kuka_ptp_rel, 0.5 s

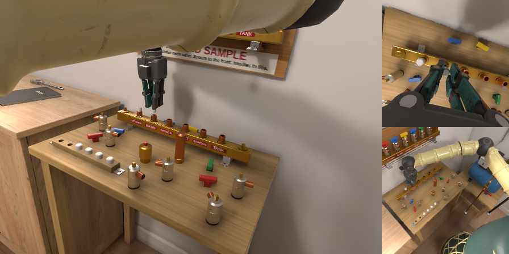R joints 100 7 78 87 95 76 -117, 745 216 884, 12 3 -99, 28 -96 0, 15. Torso joints 561. Camera 283 -379 1131, 68 61 -40, 70 -71 9

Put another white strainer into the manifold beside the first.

PTP_REL {A1 -0.11, A2 0.04, A3 -0.10, A4 0.06, A5 -0.12, A6 -0.13, A7 0.04}
GRIP(8.9)
